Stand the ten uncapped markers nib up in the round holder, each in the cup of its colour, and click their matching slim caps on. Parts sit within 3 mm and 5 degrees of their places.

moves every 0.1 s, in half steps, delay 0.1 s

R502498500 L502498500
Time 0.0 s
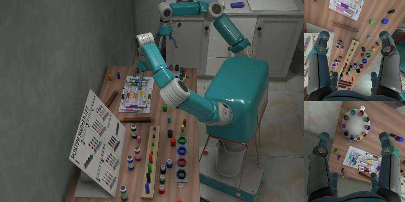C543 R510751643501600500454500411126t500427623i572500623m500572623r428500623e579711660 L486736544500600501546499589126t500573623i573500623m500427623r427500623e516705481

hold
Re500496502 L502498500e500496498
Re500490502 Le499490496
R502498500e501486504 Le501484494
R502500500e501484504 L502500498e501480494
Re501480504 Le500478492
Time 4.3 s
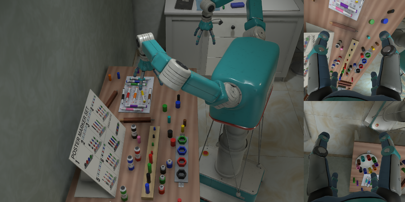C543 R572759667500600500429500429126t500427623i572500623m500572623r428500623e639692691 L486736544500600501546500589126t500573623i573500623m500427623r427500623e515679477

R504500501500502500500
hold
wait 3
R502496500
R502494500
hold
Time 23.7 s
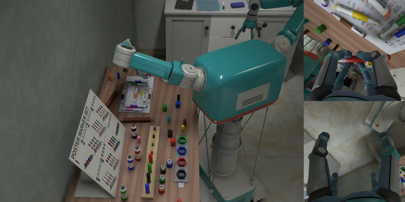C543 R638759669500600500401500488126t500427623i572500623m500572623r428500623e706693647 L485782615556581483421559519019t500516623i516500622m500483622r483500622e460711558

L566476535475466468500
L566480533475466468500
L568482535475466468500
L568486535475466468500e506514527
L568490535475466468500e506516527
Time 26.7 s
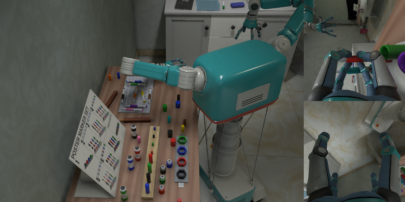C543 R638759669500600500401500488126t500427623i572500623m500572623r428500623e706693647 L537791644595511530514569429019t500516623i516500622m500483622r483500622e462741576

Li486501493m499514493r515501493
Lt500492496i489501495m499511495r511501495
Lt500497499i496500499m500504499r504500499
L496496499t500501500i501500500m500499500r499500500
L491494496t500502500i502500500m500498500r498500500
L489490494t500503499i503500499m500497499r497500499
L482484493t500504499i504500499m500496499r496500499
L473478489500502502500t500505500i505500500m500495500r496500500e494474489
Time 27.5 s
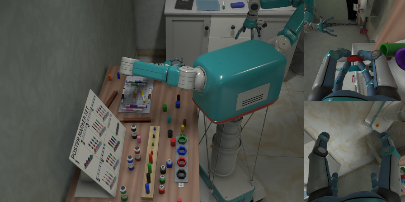C543 R638759669500600500401500488126t500427623i572500623m500572623r428500623e706693647 L535790643595511530514569429026t500519623i519500622m500480622r480500622e462740575

L465480481506508507500m500497501
L466488472511514512500
L463494467517522521500
L464496464522532526500
L464498464524534530500
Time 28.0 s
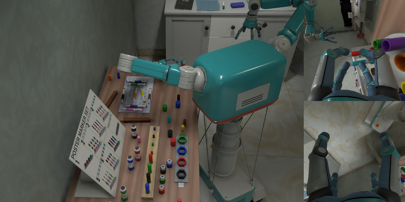C543 R638759669500600500401500488126t500427623i572500623m500572623r428500623e706693647 L526787637596520519496576435034t500523623i523500623m500476623r477500623e460732571

L466498464525534532500
L466498462525534532500
L466498462525536532500
L466498464524536530500
L466498464524534530500
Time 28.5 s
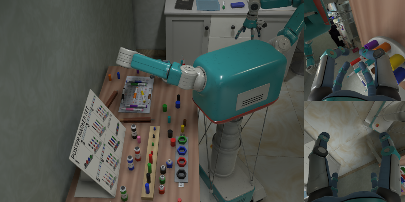C543 R638759669500600500401500488126t500427623i572500623m500572623r428500623e706693647 L515788625587549494452581466034t500523623i523500623m500476623r477500623e460721569

L468498462525534532500
L468498462527534531500
L468498464527534531500e504460481
L466500464525534532500e503462475
L468498462524534530500e502466469
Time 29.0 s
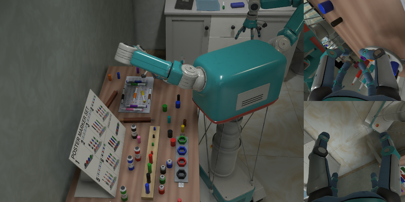C543 R638759669500600500401500488126t500427623i572500623m500572623r428500623e706693647 L506789616567572485427568500034t500523623i523500623m500476623r477500623e461713564

L468500462524534530500e498474462
L468500462525534532500e500474459
L468500462525534532500e499478455
L468500462525534532500
L467500460525534532500
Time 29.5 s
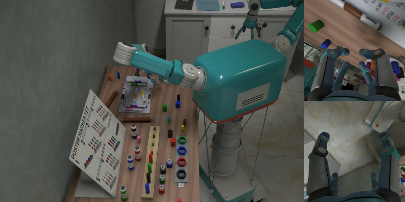C543 R638759669500600500401500488126t500427623i572500623m500572623r428500623e706693647 L496790605535593488417537541034t500523623i523500623m500476623r477500623e460705550

L469502459525534532500e495504436
L468502462524534530500e494512432
L465502460522532530500
L468504464522530528500
L478508474517524521500
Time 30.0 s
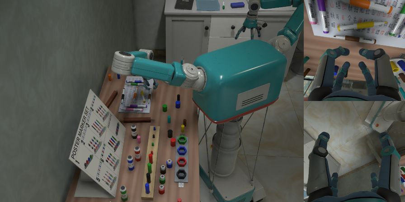C543 R638759669500600500401500488126t500427623i572500623m500572623r428500623e706693647 L487792595508600501427505568034t500523623i523500623m500476623r477500623e460706535

L489510486511514512500
L496506493506506507500
hold
L500498498
hold
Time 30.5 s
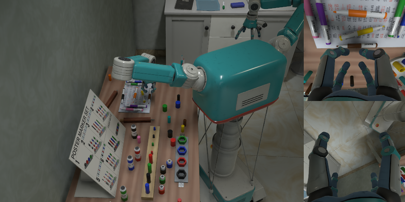C543 R638759669500600500401500488126t500427623i572500623m500572623r428500623e706693647 L484793593500600508434494574034t500523623i523500623m500476623r477500623e460708528

hold
hold
L502516500
L502536500
L502548500e491516528
L502552500500500498500
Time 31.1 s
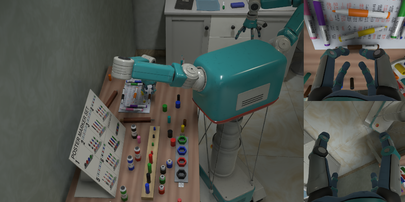C543 R638759669500600500401500488126t500427623i572500623m500572623r428500623e706693647 L484799593500600508433494574034t500523623i523500623m500476623r477500623e459710532

L504548497
L502540500
L500524500
L500510498
L502502498
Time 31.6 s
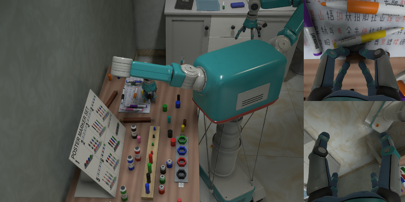C543 R638759669500600500401500488126t500427623i572500623m500572623r428500623e706693647 L485809593500600507433495574034t500523623i523500623m500476623r477500623e457713537

hold
Li501500501
hold
L500500498t500496500i498500501m500504500r503500501
L500502498i496500500m500505500
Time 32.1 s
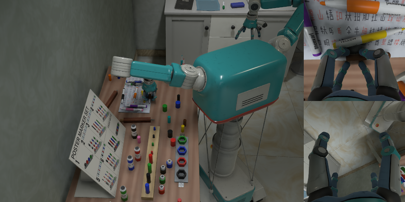C543 R638759669500600500401500488126t500427623i572500623m500572623r428500623e706693647 L485810593500600508433494574034t500523623i523500623m500476623r477500623e457713538

L500504498t500495500i495500500m500505500r504500500
L500504498t500495500i496500500m500505500r506500500
Li496500501m500505500r506500500
Lt500500499i500500501m500502499r502500499
Lt500496497i494500497m500508496r507500496
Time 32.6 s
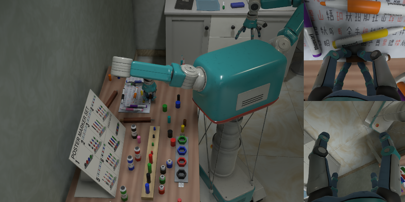C543 R638759669500600500401500488126t500427623i572500623m500572623r428500623e706693647 L485810593500600507433494574023t500518623i518500623m500481624r481500624e457713538

L500500500t500491496i488500494m500514493r513500493
L500496500t500489495i485500493m500516492r516500492
L502480500i486500493
L502462502
L506450509495494495500
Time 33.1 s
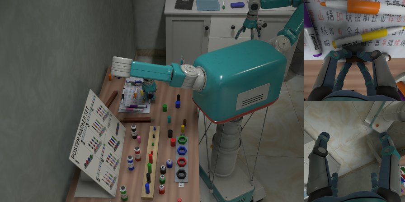C543 R638759669500600500401500488126t500427623i572500623m500572623r428500623e706693647 L485808593500600507433495574020t500516622i516500622m500483622r483500622e458712536

L512444520489486486500
L517448535481478477500
L523456544476470472500
L528460547476468470500
L528460547475466468500
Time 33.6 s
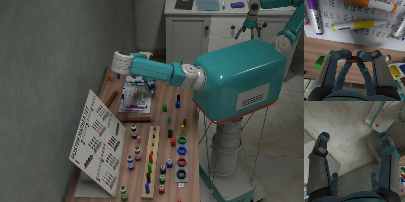C543 R638759669500600500401500488126t500427623i572500623m500572623r428500623e706693647 L489796600515599496423514562020t500516622i516500622m500483622r483500622e458709542

L528460549475466468500e508496560
L528462549475466468500
L531464551475466466500
L530466549475466466500
L530470549475466468500
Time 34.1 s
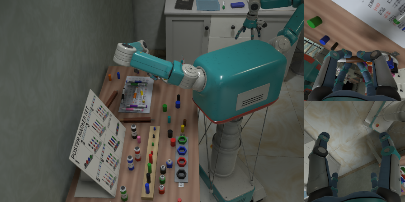C543 R638759669500600500401500488126t500427623i572500623m500572623r428500623e706693647 L497786613547587484418550529020t500516622i516500622m500483622r483500622e460709557

L533472550475468468500
L533476552475468468500
L533478552475466468500
L533480552475466468500
L535484554475466468500
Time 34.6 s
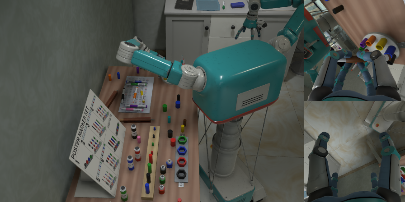C543 R638759669500600500401500488126t500427623i572500623m500572623r428500623e706693647 L508778629578561486437577487020t500516622i516500622m500483622r483500622e462716571

L535490554475466468500
L535494554475466468500
L535496554475466468500
L537498554475466468500
L537500554475466468500
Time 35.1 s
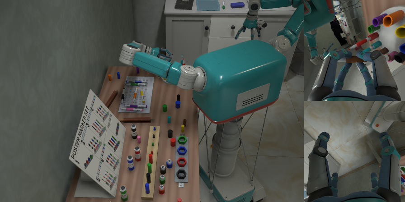C543 R638759669500600500401500488126t500427623i572500623m500572623r428500623e706693647 L516776643593536500468584456020t500516622i516500622m500483622r483500622e464725578

L537500554476466470500e508534519
L537500554478468470500m501515492e510532520
L535502550478470472500m501515492r514501493
L520512529483478479500m501515493
L507518507489486488500m501514493r514501493
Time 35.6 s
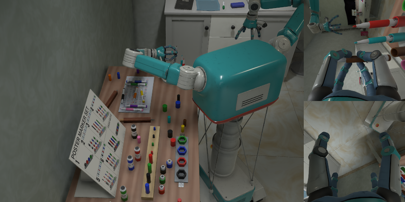C543 R638759669500600500401500488126t500427623i572500623m500572623r428500623e706693647 L526776659596511524508574434019t500516622i516500622m500483622r483500622e466734583

L502512498i486501493m501514493r514501493
L502500498500498498500i486501493m502514493r514501493
Li486501493m502514493r514501493
L500498498i486501493m502514493r514501493
L500500498i486501493m502514493r514501493
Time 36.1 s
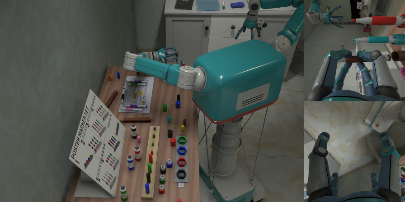C543 R638759669500600500401500488126t500427623i572500623m500572623r428500623e706693647 L527778660595506530517570431019t500516622i516500622m500483622r483500622e466738583

L505506497496500503500i486501493m502514493r514501493
L510514498493500506500i486501493m502514493r514501493
L508520498i486501493m502514493r514501493
L504528499i486501493m502514493r514501493
L500534498i486501493m502514493r514501493
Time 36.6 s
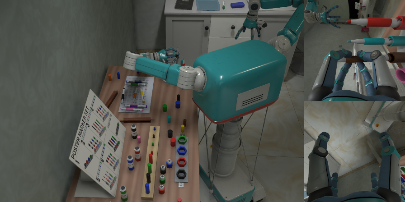C543 R638759669500600500401500488126t500427623i572500623m500572623r428500623e706693647 L528782660595510529515569429019t500516622i516500622m500483622r483500622e467738584

L500534498i486501493m502514493r514501494
L502530498i486501493m502514493r514501494
L502520498i486501493m502514493r514501494
L502510498i486501493m502514493r513501493
L502504500i486501493m502514493r514501493
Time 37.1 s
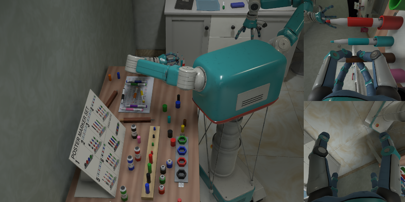C543 R638759669500600500401500488126t500427623i572500623m500572623r428500623e706693647 L528791660595510529515569429019t500516622i516500622m500483622r483500623e468745585

Li486501493m502514493r514501493
Li486501493m502514493r513501493
Lt500493497i489501495m502511495r510501495
L500498500t500498499i496500499m501504499r504500499
L496498499t500501500i501500500m500499500r499500500
L491496498t500502500i502500500m500498500r498500500
L489492496t500503500i503500500m500497500r497500500
